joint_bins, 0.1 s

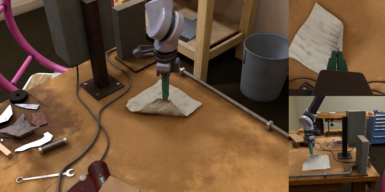R joints 57 62 -1 81 -9 42 -65, 574 -666 825, 1 -1 -100, -10 -100 1, 2. Camera 635 -1478 1514, -12 75 -65, 99 12 -4

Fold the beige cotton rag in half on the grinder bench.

123 126 125 133 133 126 140 16
